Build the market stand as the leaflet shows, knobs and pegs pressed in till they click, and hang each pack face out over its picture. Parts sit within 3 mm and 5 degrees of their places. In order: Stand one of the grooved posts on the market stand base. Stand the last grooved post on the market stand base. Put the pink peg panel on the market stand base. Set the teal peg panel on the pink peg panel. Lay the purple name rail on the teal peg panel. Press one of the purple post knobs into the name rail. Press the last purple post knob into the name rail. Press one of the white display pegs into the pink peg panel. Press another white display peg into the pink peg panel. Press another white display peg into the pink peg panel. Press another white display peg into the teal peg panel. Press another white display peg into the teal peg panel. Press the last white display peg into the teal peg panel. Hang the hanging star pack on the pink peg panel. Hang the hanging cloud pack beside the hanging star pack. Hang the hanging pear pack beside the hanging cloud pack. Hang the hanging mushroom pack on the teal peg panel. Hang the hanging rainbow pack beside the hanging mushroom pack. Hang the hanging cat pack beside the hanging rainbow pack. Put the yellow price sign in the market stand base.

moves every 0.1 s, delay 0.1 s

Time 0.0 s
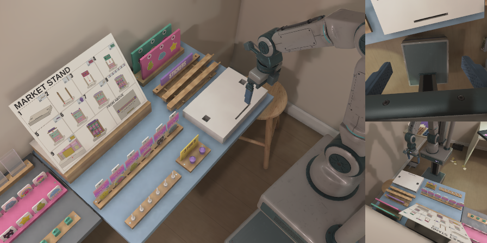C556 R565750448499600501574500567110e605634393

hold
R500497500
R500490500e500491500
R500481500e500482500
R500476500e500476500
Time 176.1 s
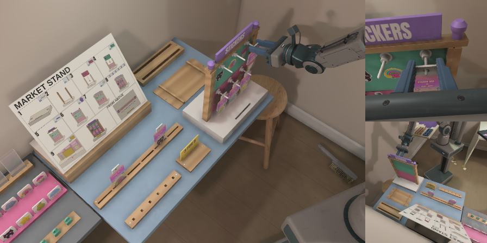C556 R560728485428532562565500576032e626642396

R497501503
hold
hold
hold
R500500500500500500513
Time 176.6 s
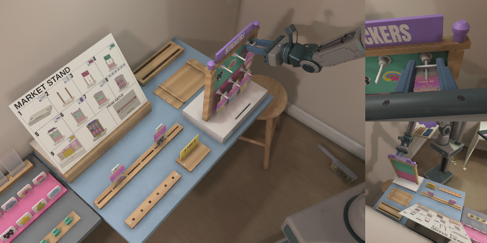C556 R560729486428532562565500576032e626643397

hold
hold
hold
R505500496
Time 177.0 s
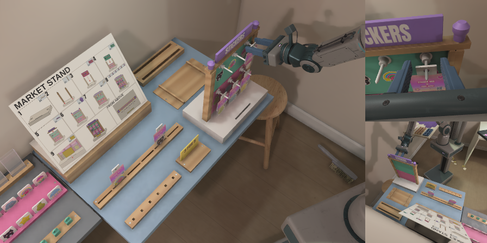C556 R559729486428533562565500576045e626643397

R513500489
R518502477
R517507464
R509513453
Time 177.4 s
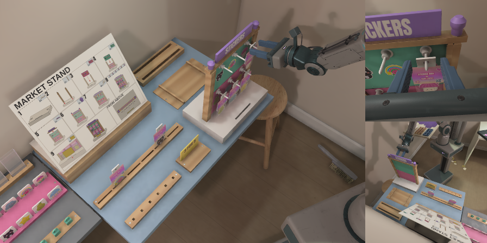C556 R565729479428532562565500576045e628639393

R502517448
R494518447
R486519448
R477519451
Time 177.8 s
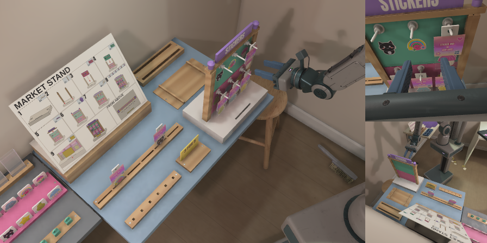C556 R565736459429532562565499576045e624637389

R469518455
R463517460
R459517463
R456516465
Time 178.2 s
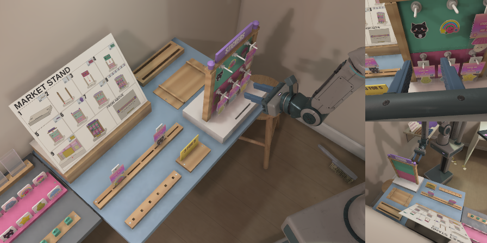C556 R552743441429532562566499576045e613640390

R455516466
R453515468
R452514470
R452513472
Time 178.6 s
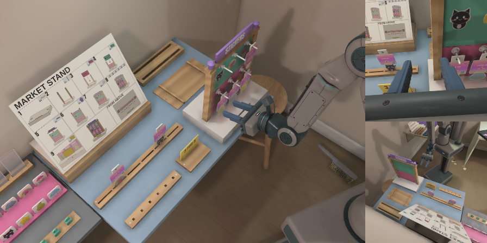C556 R533750428429533562566499575045e597646390

R452513472
R451513472
R450513472
R450513473e467521491
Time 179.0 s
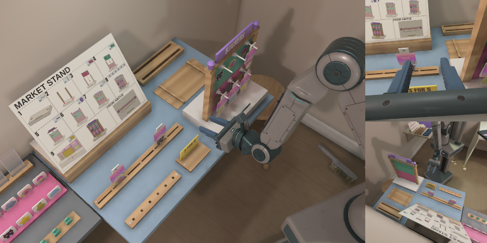C556 R513755417429533562566499575045e582654387

R451513474e469521491
R451513474e470522489
R450513474
R450513473
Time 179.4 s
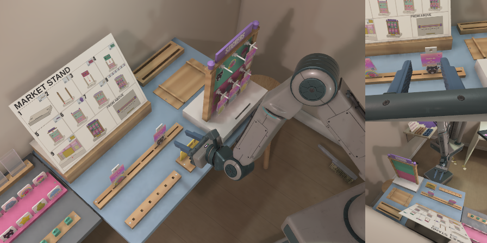C556 R493761406429533562566499575045e570663382

R450513474
R451513474499500499500
R451512474
R451512474e475529482
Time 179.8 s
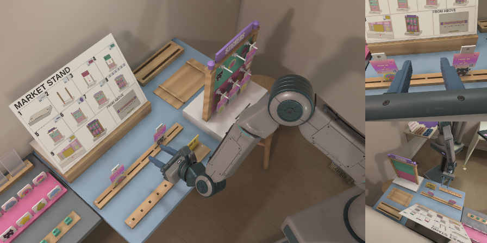C556 R473766396430534562566499575045e558673374

R451513474e476533483
R453513481
R456512491
R464510503
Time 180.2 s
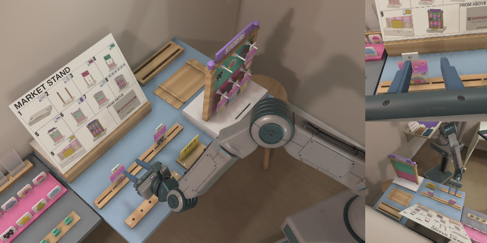C556 R453772387430534562566499575045e549686367

R473508511
R484505512
hold
hold
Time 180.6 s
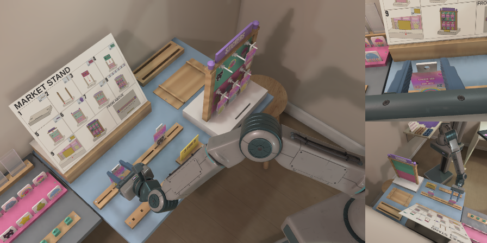C556 R444775390430534562566499575045e547693367

hold
hold
R500500500500500500485
hold
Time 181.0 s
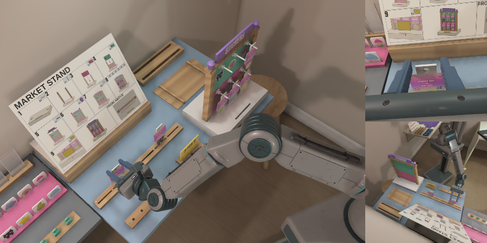C556 R444775390430534562566499575036e547693367

hold
hold
R500498500
R500489500
R503479499
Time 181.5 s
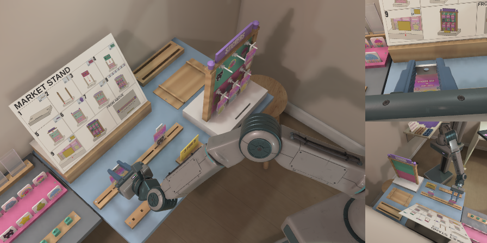C556 R444773390430534562566499575032e547692367

R513471491
R526471484
R538474491
R546480506
